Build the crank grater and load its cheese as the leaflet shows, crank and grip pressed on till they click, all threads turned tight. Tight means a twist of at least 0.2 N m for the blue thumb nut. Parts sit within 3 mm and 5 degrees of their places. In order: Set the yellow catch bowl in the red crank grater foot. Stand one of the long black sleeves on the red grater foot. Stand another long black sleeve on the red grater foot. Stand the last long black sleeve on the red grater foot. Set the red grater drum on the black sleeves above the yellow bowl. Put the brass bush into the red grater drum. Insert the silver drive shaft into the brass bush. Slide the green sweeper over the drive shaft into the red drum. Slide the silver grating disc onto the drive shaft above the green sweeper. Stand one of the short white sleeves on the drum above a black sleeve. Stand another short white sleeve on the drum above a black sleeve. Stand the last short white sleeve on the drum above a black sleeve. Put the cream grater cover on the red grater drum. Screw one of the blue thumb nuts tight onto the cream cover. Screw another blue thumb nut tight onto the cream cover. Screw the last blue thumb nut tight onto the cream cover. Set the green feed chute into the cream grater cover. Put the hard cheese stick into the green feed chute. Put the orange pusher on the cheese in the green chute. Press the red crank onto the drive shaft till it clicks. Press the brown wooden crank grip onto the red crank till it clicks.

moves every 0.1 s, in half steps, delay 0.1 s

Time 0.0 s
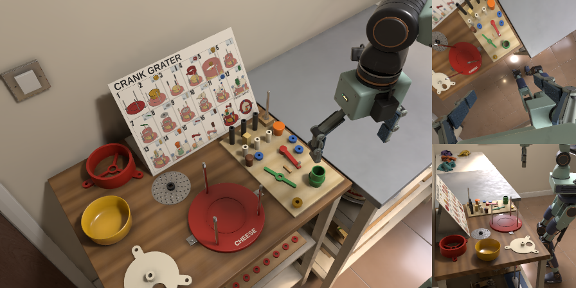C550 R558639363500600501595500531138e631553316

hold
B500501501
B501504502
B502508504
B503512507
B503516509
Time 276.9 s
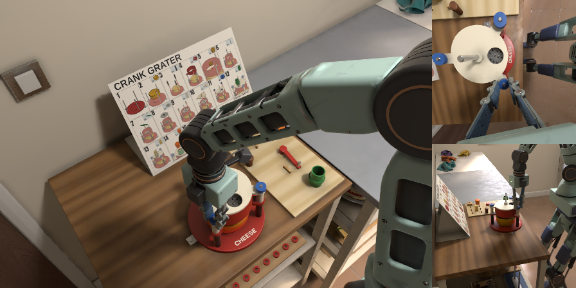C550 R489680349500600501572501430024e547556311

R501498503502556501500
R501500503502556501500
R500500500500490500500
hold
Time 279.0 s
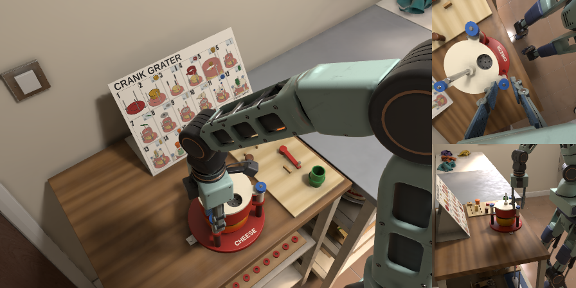C550 R489680350500600501541501409036e546556310

R500500500500412500500
R500500500500406500500e510502511
R500500500500408500500
R502500501500410500500
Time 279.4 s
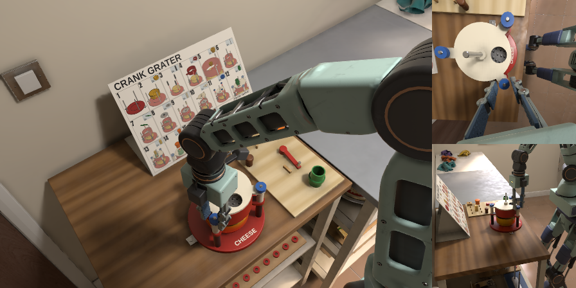C550 R489680350500600501581501442036e548556311

R500500500500410500500
R501500498500414500500
R500500500500446500500e510502513
R500500500500482500500
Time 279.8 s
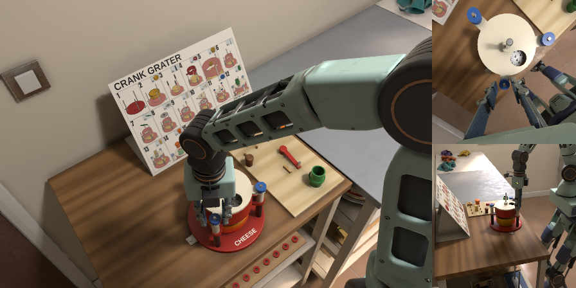C550 R489680349499600501599500514036e549556313

hold
hold
R508466506500500500500
R520438513500500500513
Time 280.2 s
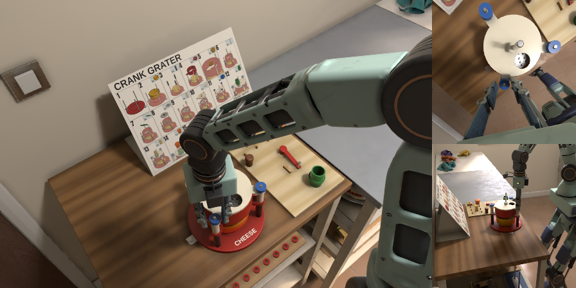C550 R489680349499600501598500522036e550556314

R546444529500498500500
R571472546
R586494557498498499500
R590506559498496499500
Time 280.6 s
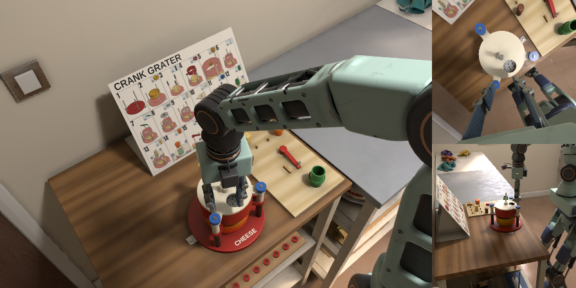C550 R499670356499600501597500523049e553554303

R589510556
R587510555501498498500
R589510556501496498500
R590512559
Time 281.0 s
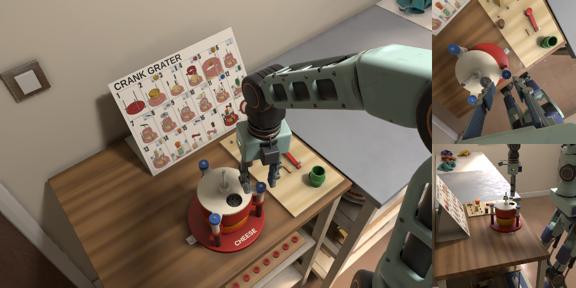C550 R516671367499600500597501525049e556554304

R588512558503498499500
R588510558503496499500e536512533
R586510557
R586512557501498498500
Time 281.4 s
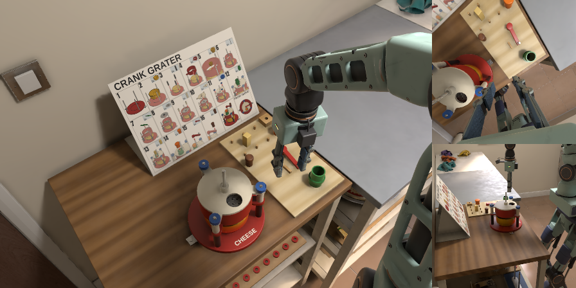C550 R535673379499600500596500527049e562556311

R585520556501496498500
R580534552
R555560535
R529576519
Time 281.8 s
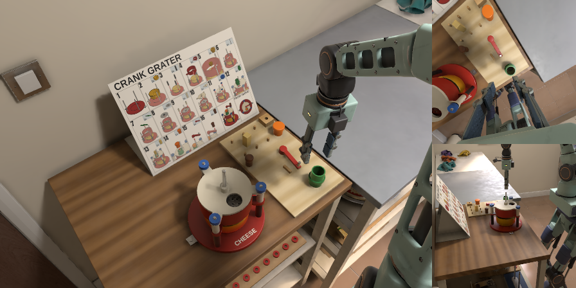C550 R556678393500600500595500530049e571560321

R510566507
R502548501
R501528498
R499514497
